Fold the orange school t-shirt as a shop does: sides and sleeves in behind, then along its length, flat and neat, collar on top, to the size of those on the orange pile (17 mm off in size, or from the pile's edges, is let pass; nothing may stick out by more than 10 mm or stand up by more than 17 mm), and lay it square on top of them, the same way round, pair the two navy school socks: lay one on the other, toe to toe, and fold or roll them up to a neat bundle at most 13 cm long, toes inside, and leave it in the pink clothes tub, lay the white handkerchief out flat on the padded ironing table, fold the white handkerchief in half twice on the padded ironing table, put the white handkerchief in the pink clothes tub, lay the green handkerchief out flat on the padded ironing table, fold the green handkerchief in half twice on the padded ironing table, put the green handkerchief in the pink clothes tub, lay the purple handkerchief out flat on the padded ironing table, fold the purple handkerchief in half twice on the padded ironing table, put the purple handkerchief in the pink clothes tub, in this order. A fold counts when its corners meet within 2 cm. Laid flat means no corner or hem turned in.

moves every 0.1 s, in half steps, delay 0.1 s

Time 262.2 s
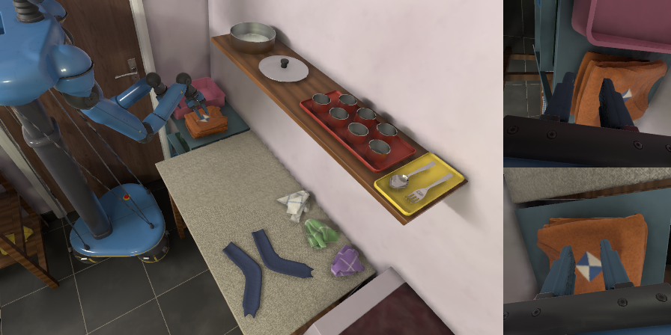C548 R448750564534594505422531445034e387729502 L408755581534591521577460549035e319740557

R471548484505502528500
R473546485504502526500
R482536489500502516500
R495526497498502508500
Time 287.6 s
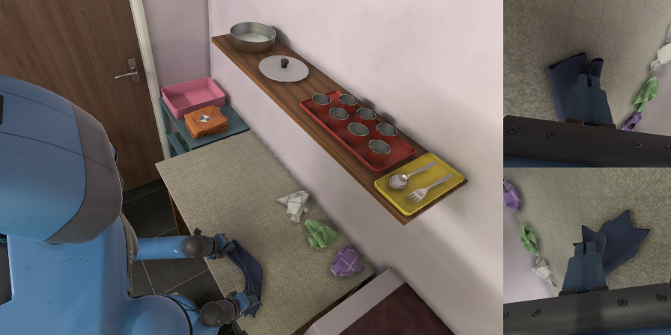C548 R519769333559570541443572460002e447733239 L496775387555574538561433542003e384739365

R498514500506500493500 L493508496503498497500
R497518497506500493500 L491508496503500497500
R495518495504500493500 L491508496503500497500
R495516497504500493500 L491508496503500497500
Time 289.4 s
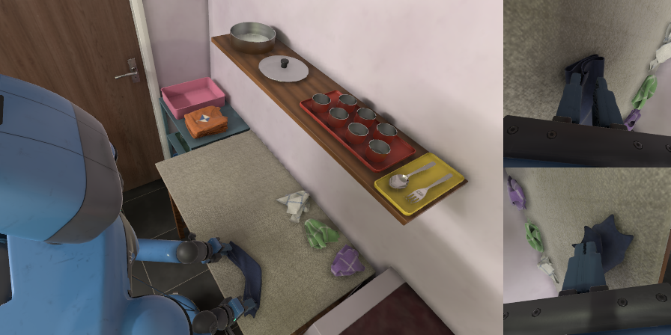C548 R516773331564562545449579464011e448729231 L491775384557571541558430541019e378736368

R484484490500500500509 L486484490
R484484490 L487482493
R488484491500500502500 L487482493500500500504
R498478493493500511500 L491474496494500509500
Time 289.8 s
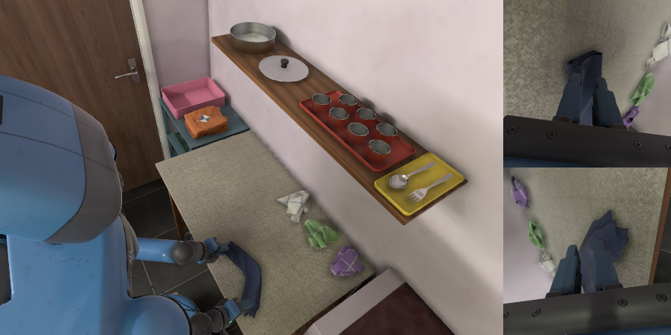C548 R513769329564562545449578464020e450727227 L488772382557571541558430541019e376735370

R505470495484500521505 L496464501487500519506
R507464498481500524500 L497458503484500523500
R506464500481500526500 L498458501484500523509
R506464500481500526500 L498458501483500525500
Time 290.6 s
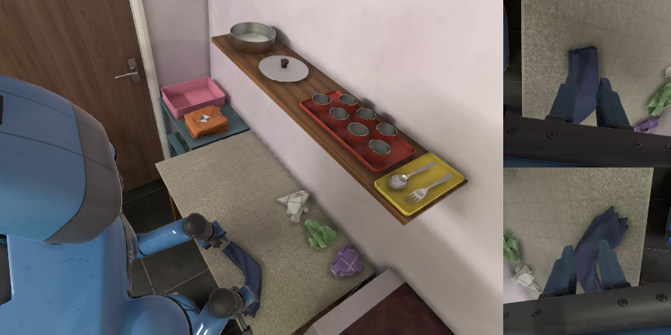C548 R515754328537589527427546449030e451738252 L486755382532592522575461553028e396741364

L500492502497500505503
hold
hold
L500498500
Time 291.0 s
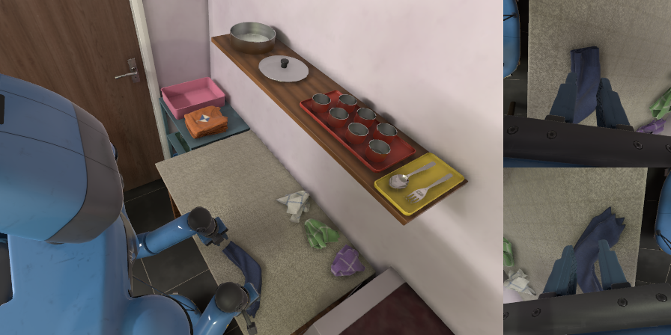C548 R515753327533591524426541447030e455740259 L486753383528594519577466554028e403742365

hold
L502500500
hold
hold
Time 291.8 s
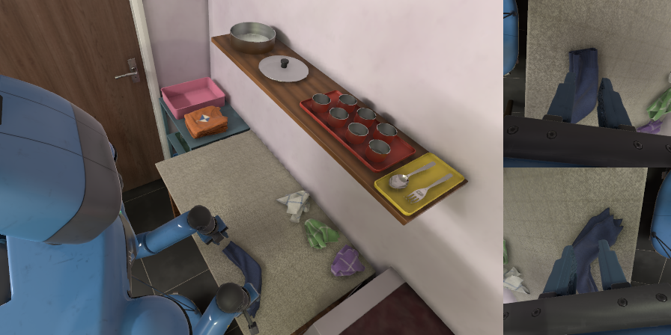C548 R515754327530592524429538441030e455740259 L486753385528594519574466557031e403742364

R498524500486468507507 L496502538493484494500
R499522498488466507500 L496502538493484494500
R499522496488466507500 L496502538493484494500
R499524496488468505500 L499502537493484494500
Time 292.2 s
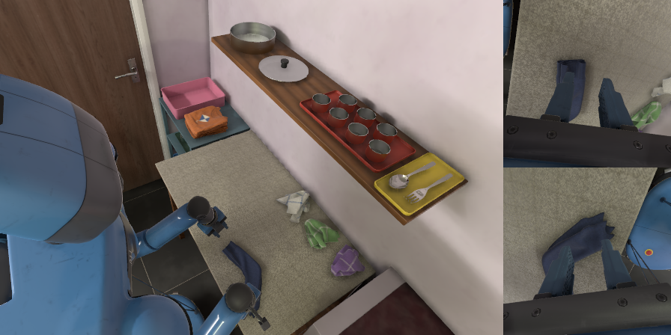C548 R515760327519596521445528421037e456741263 L485753394530594517565466568034e403742363

R497524497488468505505 L498502539493484496503
R497524497488468507500 L496502538493484496500
R499522498488468507500 L496502538493484494500
R499522496488466507500 L496502538493484494500
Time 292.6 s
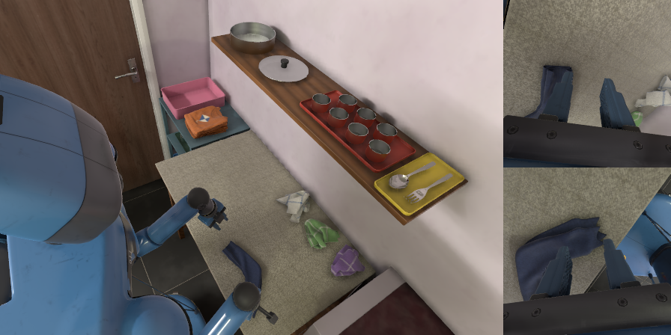C548 R514765326510598515466518408042e458741265 L484754402532594515555468577037e405742363

R499522496488466507505 L496500538493484494503
R499522496488468505500 L496500538493484494500
R499524496489470503500 L497502536495486497500
R500516498493482502500 L499502520497490497500
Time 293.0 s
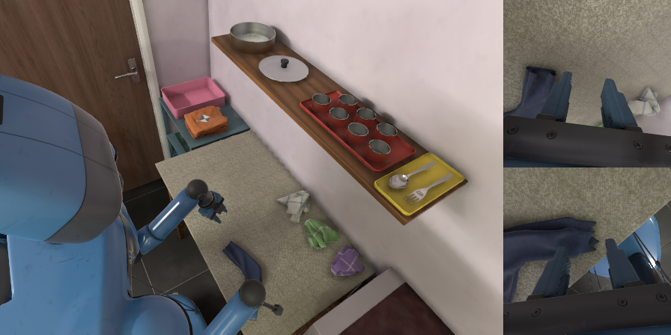C548 R514770325502600508490508401047e460742268 L484754411534593514544471585040e407742364

L499500506
hold
R498498500500500500500
hold
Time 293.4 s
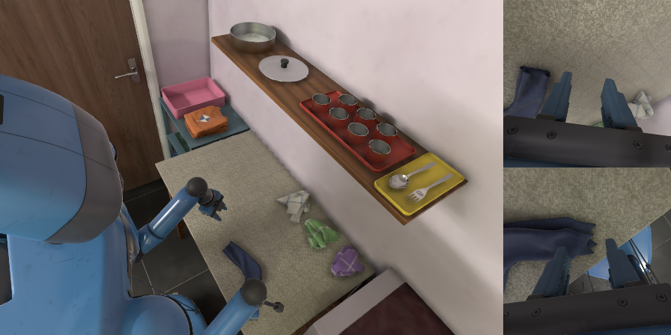C548 R514772325501600506495506400047e461742269 L483754413535593514541471587040e408742364

R500500500
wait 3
R502510500
R501522502
R501526504
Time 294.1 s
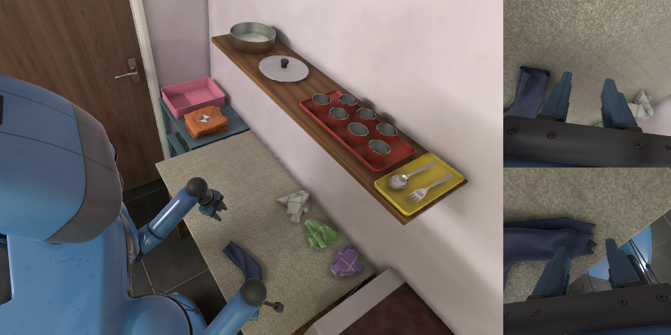C548 R514773325501600506496506400047e461742269 L483754413535593514541471587040e408742364

R501524504
R500516502
R500504500
hold
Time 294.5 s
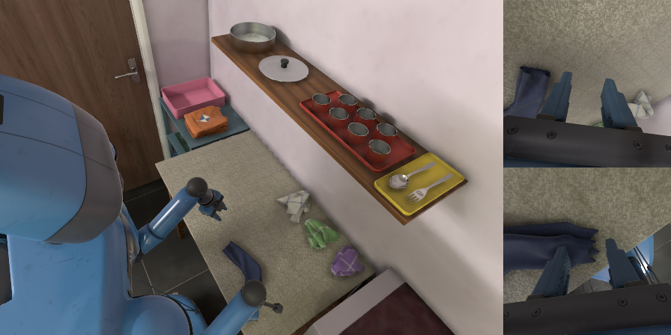C548 R515778326501600506496506400047e460742268 L483755413535593514541471587040e408742364

hold
R500500500
R500500500498500501500 L500496500
Re500490500 L500490500e502490500
R500500500500500500500e495480495 L500482500e500480500
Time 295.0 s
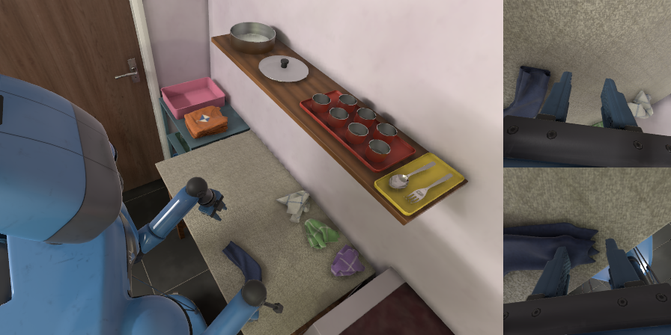C548 R515778326500600505496505400047e461742269 L483754413535593514541471587040e408742365

R500502500e493474494 L500476500e500474500
Re493470494 L500472500e500472500
Re493466494 L500468500e500466500
Re493462494 L500464500e500462500
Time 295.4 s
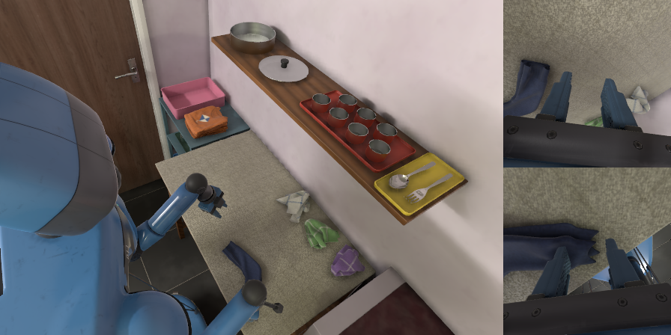C548 R515778326500600505496505400047e460736268 L484748413535593514541471587040e408737365

Re495460495 L500462500e500460500
Re495460495 L500460500e500460500
Re497460497 L500460500e500460500
Re497462497 L500462500e500462500
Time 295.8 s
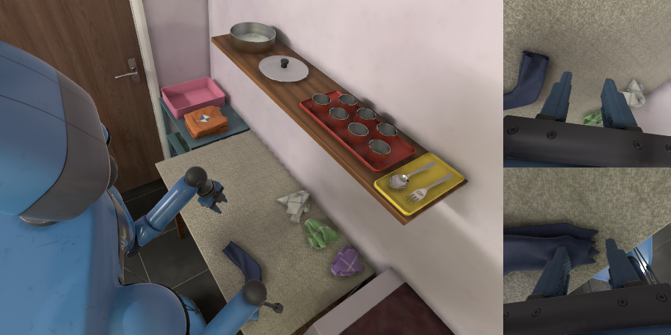C548 R515778326500600505496505400047e459725267 L484738413535593514541471587040e408726365

R500498500e499464498 L500466500e500464500
Re499468498 L500470500e500468500
Re499474498 L500474500e500474500
Re498480500 L500480500e500480500
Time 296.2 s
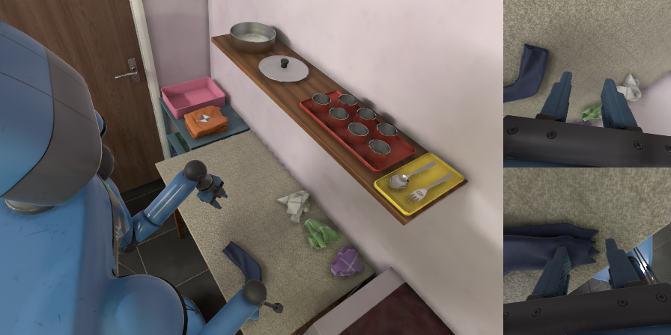C548 R515778326500600505496505400047e459719266 L484732413535593514541471587040e408720365

R500498500 L500486500e500486500
L498492500
hold
hold
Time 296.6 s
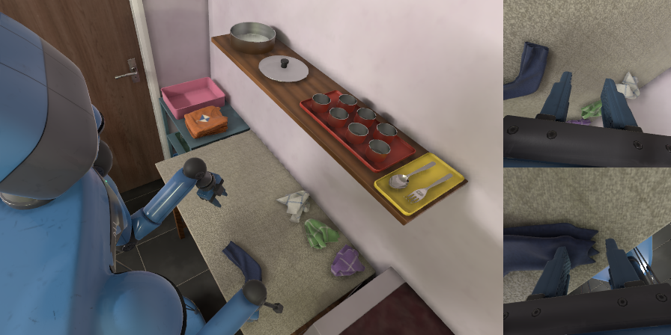C548 R515778326500600505496505400047e459716266 L483730413535593514541471587040e408717364

hold
R500510500
R498520500
R500516502
R500510500
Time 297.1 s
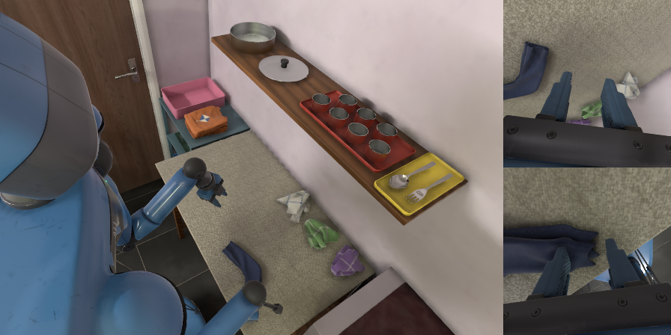C548 R515780326500600505496505400047e459716266 L483730413535593514541471587040e408717364

R500508500
R500508500
hold
hold
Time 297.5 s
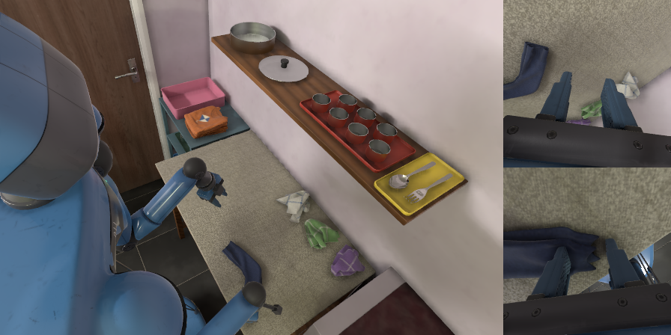C548 R515782326500600505496505400047e459716266 L483730413535593514541471587040e408717364

hold
R500500502500500500493
R500500506500500500486
R500500508
R500500508500500500480
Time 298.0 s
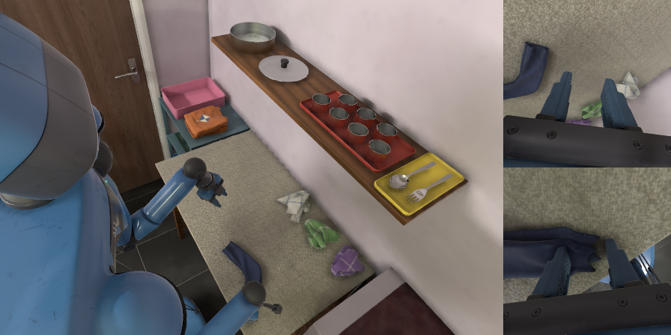C548 R515782327500600505495505400047e459716267 L483729413535593514541471587040e408717364

R500500506
R500500506500500500490
R500500506
R501500504500500500490
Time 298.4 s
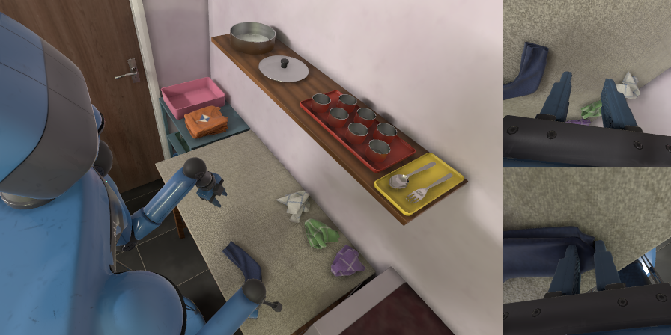C548 R515782329500600505496505400022e460717267 L483730413535593514541471587040e408717364

R500500506
R499502506500500500496
R500502506
R500500506500500500495
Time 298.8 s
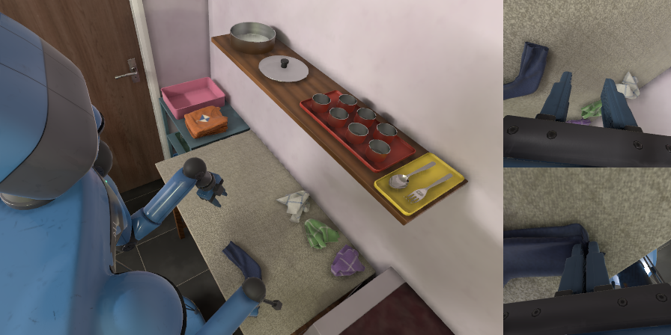C548 R515782330501600505495505400007e461717268 L483729413535593514541471587040e408717364

R500500508
R500502506
hold
hold
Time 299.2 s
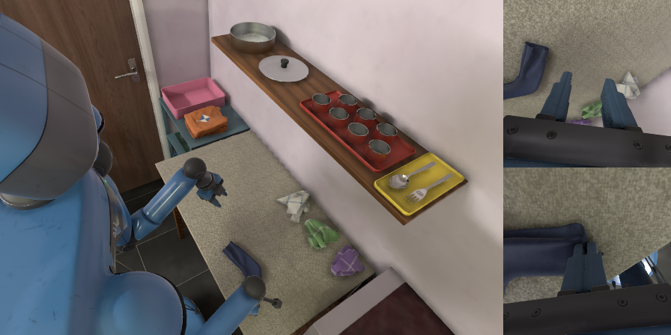C548 R515782331500600505495505400004e461717269 L483729413535593514541471587040e408717364

hold
R500490508498500501500
R501480513494500500500 L502500500
R501476513492500500500
R501476511492500500500
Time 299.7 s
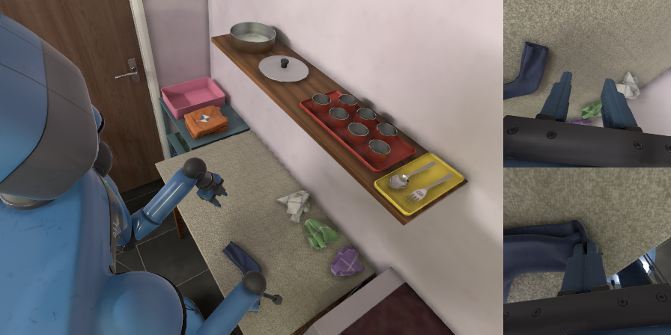C548 R515779333500600502495502400004e463717270 L484730413535593514541471587040e408717365

R501474513494500500500
R499476512492500500500
R500478516489500501500
R503480521487500501500
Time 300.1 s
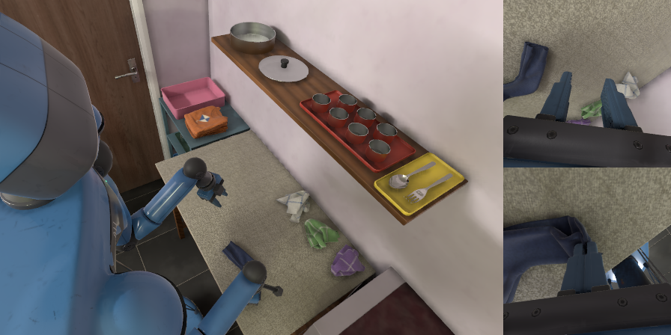C548 R515774336500600496496496400004e466717274 L484729413535593515541471587040e408717365

R502482523487500501500 L500500500
R500482523485500502500
R500480525485500502500
R500482523487500501500
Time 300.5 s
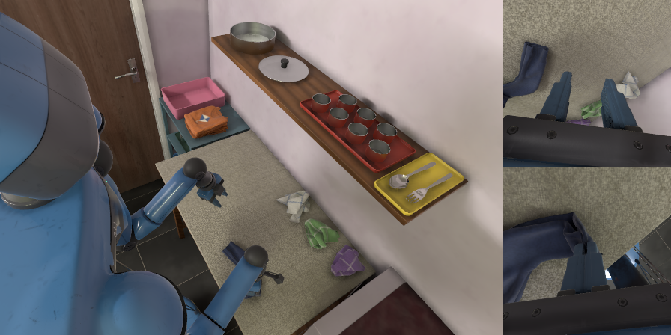C548 R515770341499599485496485401004e471716282 L484730413535593514541471587040e408717365

R501488513
hold
R500500498500500500500
hold
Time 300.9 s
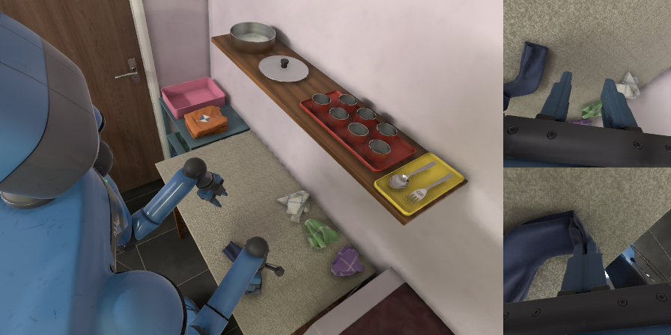C548 R515768344499598481496481402004e474716287 L484730413535593514541471587040e408717365

R500500500
hold
R500500502
R499498510494500500500
R500498523487500501500
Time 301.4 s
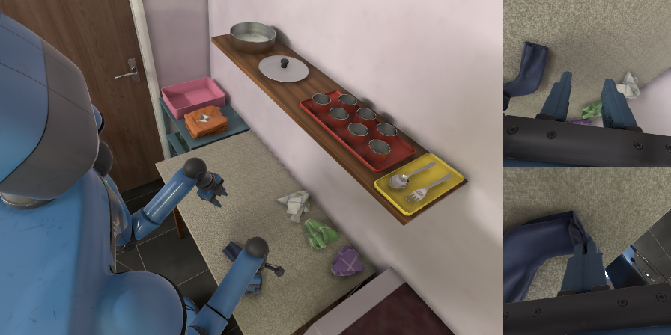C548 R515768344499598481495481402004e474716287 L484730413535593514541471587040e408717364

R501496529485500500500
R503496530485500500500
R501498529485500500500
R501498527485500500500
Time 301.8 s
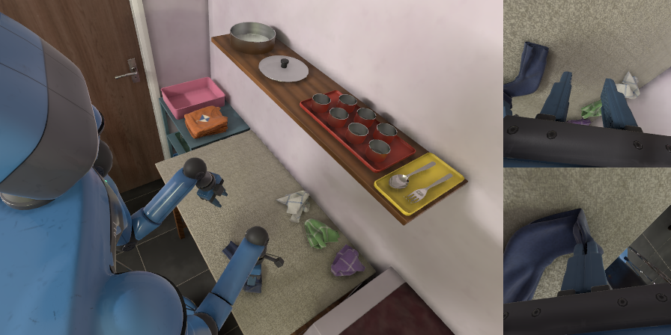C548 R516768349499596471496471404004e478713296 L484730413535593514541471587040e408717364

R502502525487500501500
R500508523487500501500
R501510521487500501500
R501510521490500499500
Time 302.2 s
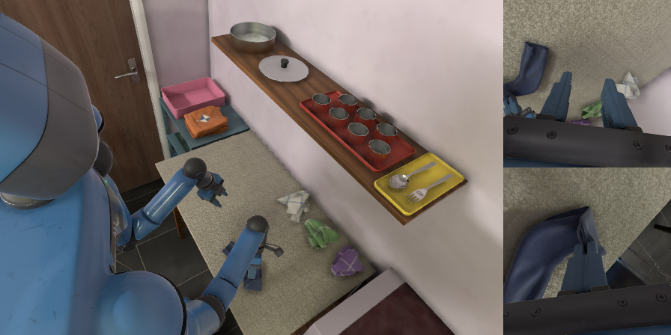C548 R516768355498592461496461408004e482709306 L484729413535593515541471587040e408717365

R501510521490500499500
R501510521487500501500
R501512519489500501500
R500516516492500500500
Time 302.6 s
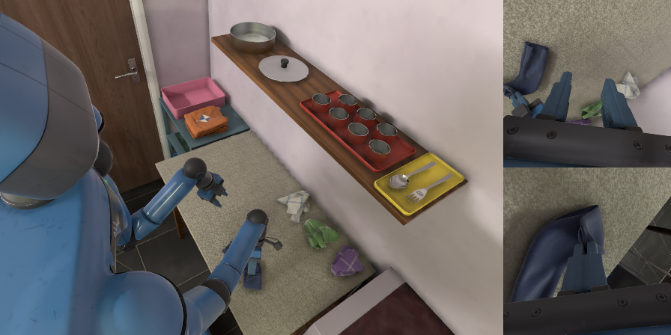C548 R516771359498588452496452412004e485704316 L484730413535593515541471587040e408717365

R500520516492500500500
R500518515492500500500
R500510508
hold
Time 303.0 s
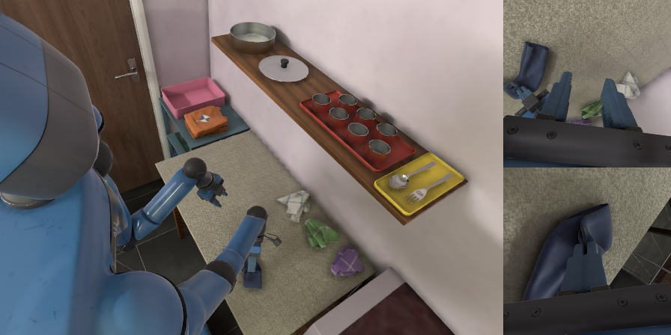C548 R516775363497584446496446416004e488696326 L484730413535593515541471587040e408717365

R500500500
hold
hold
R500506502498500500500
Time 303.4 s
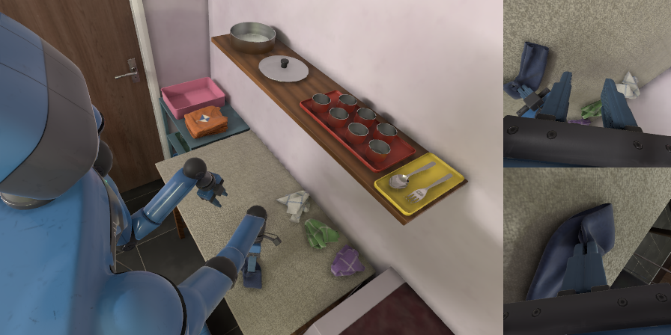C548 R516776363497584446496446416004e489696327 L484730413535593514541471587040e408717365

R500512502496500499510
R501506502498500500507
R501500502500500500517
R500496502
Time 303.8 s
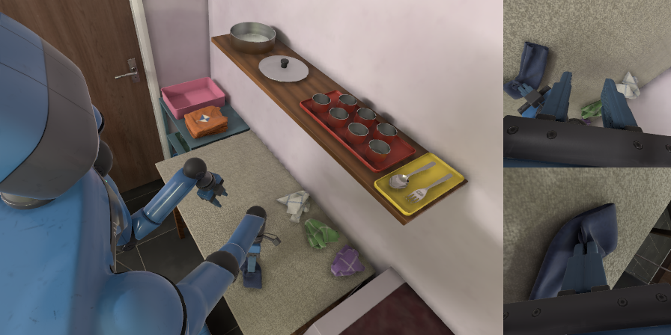C548 R516777364498583444496444417004e490693330 L484730413535593514541471587040e408717364

R500494502
R499490504
R499486510
R501484513
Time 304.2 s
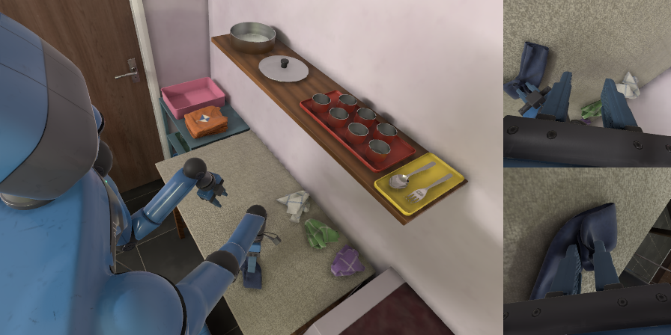C548 R516775365498583445496445417021e490693331 L484729413535593514541471587040e408717364

R501482513
R499482510
R499482510
R499482510
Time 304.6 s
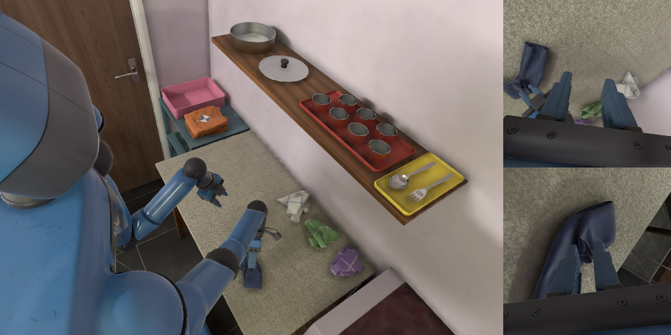C548 R516772367498583445496445417021e490691332 L484730413535593514541471587040e408717365

R499484510
R500490506
hold
hold
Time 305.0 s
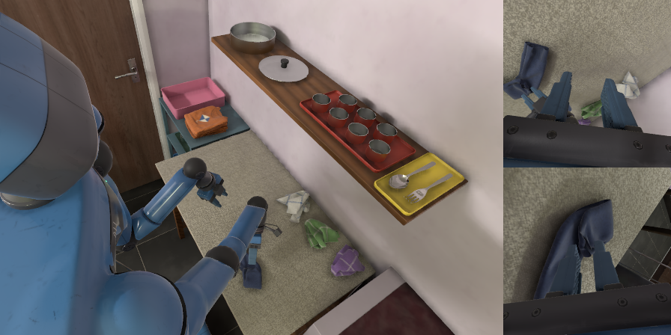C548 R516769369498583445496445417021e490691333 L484730413535593514541471587040e408717364

R500500500
hold
hold
R511494497512502501503 L501508496495492503500
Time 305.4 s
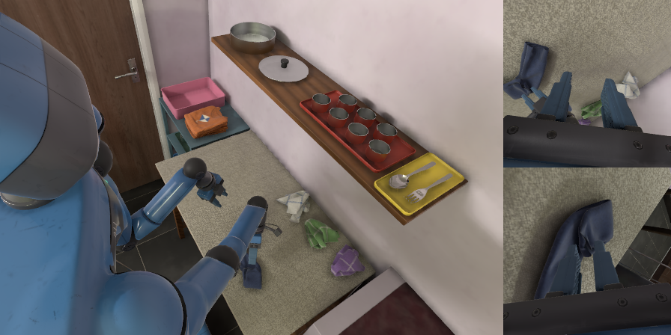C548 R516769369498583445496445417021e490690333 L484730413535593514541471587040e408717365

R525488492524506502500 L502516490493482504500
R530486487529508501500 L503518486491478504500
R533484486532508502500 L504520484491476504500
R534482486535508501500 L504524484490474506500
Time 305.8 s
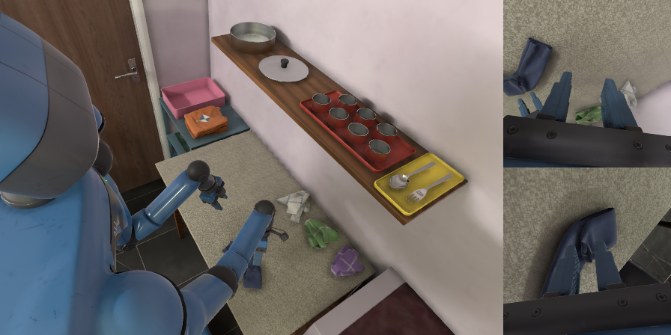C548 R522766368495592461492461408024e489699322 L484733411530594513529478593040e408717365

R536482488535510501500 L503524486488474505500
R535480490537510501500 L503524486487474503497
R535480490537508501500 L503524486489474503497
R537482483530508503503 L504526484490474506500
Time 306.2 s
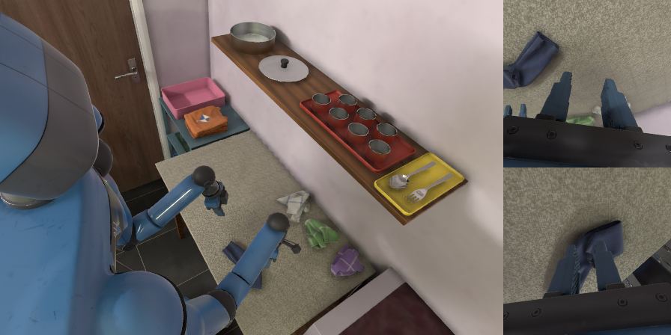C548 R530762365492599489486488402024e489707308 L485739408524596510510487599040e409717365

R544486472519510507500 L507530481490472506497
R550488467514510510500 L510536478490468506500
R549490463512508511500 L510538478492468506500
R549490463510508511500 L510536478493470504500
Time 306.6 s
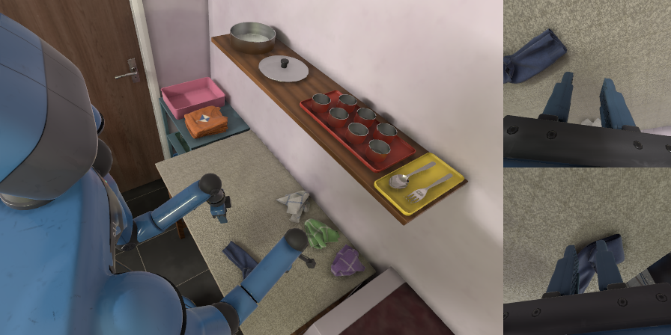C548 R540759359486599505479502402027e491709300 L487746403518598508487494599037e409717365

R551490463510508511500 L510536478493470504500
R549488463510508511500 L508536477492470506500
R549488463510510511500 L508536477490468506500
R548490465511510513500 L510536478491468504500
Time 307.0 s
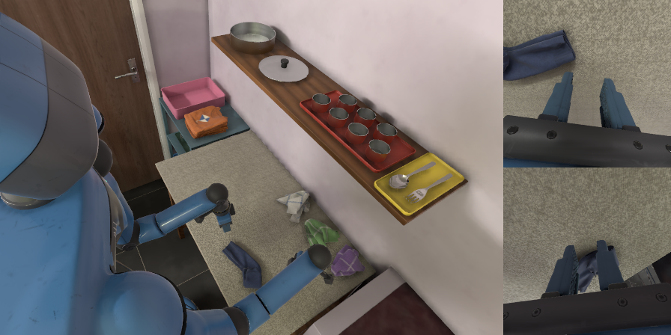C548 R551756351478597514472507404027e498708297 L489755398511599506464498593037e410717366

R550488465512508511503 L510536478493470504500
R549488463510508511500 L510536478492470506500
R549488463510508511500 L510536476492468506500
R551488463510508511500 L508536475493468504500
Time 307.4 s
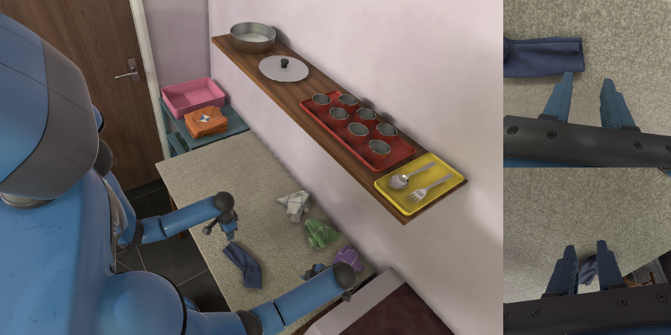C548 R563754342470592525464513408030e509704293 L492764393505600502440502580037e413717367

R551488463512510511500 L508536477491470504500
R538490471508508508500 L509528482493476504500
R518494486 L504512491
R505498497500500500500
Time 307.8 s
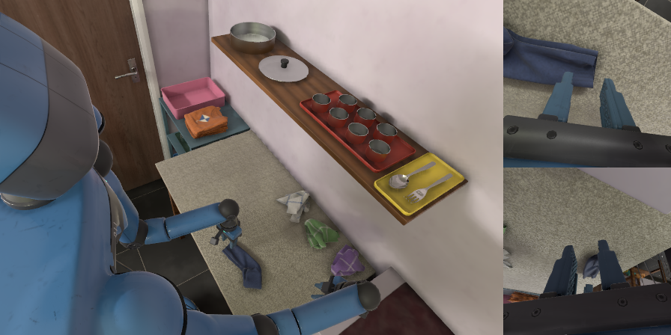C548 R571752336465588532459516410030e516700291 L493770389502600498427503568037e415717367

R500498500500500500500
hold
hold
L500518498498500500500
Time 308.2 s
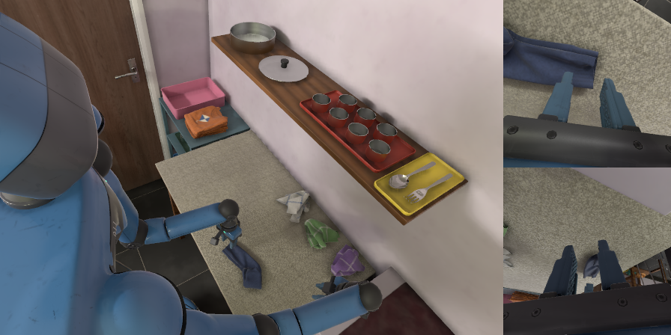C548 R572752336465588532459516410030e516699291 L493770389502600498427503569037e415717367

L500536498499500498500
L498540500499500498500
R498500501 L498536500
L500528500
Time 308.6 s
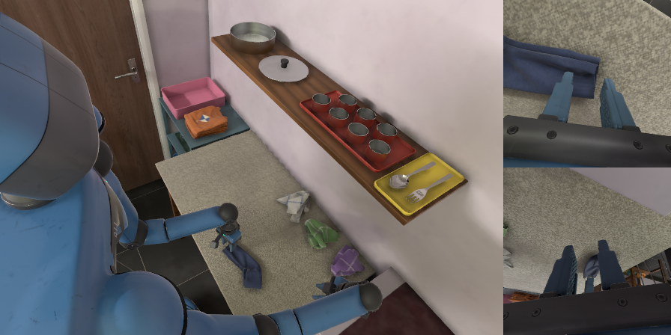C548 R572752336465588532459516410030e516700291 L493778389503600496427505568037e415717367

L500518500
L500514500
L500514500500500498493
L500508498
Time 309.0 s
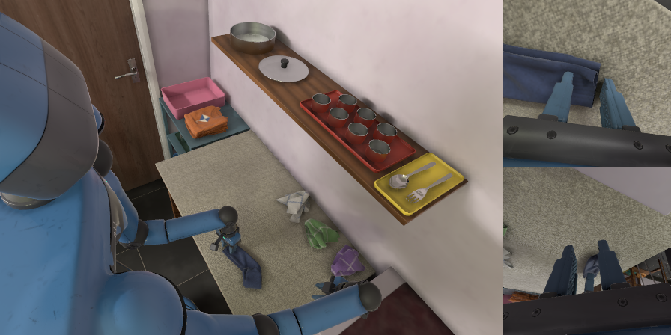C548 R571752336465588532459516410030e516700291 L493782389504600496427505568037e415717367

L503502497500500500487
L503502497
L503502497500500500494
L503502497
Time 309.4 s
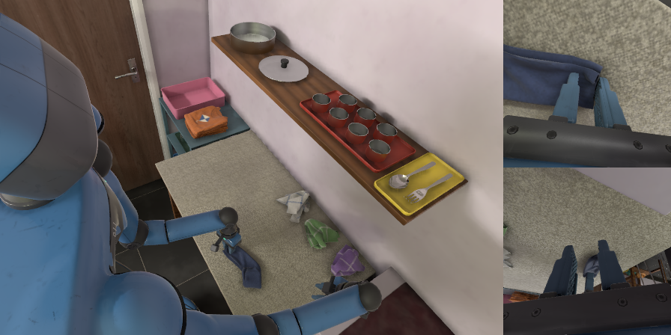C548 R571752336465588532459516410030e516700291 L494782388504600496427506568019e415717367

L503502497500500502493
L503502495
L503502495500500500496
L505502495
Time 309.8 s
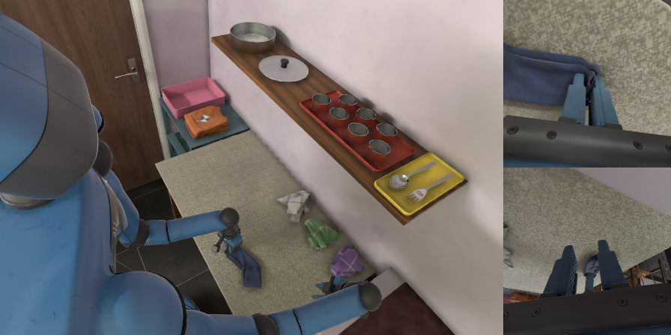C548 R571752336465588532459516410030e516700291 L495782387504600496427506568008e416717367

L503502497
L503502495
L505502495
hold
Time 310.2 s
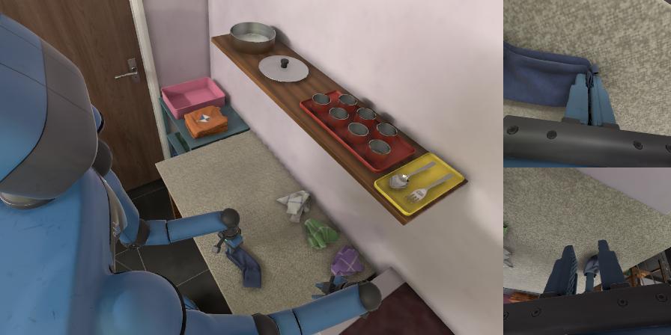C548 R571752336465588532459516410030e516700291 L495782386504600496427506568007e416717367

L503502497500500500495
L500502498
hold
hold
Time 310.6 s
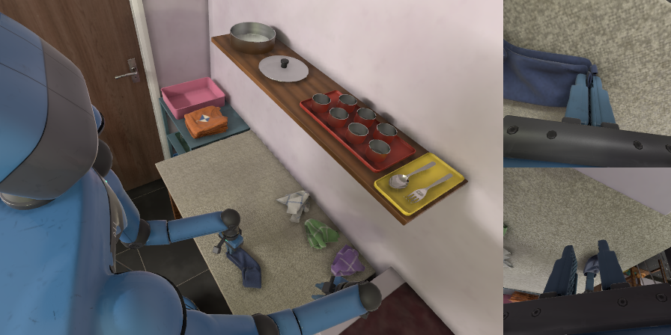C548 R571752336465588532459516410030e516700291 L496782386504600496427506568004e416717367

hold
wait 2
L503492497501500502500
L506482493503500505500
L508476494505500505500
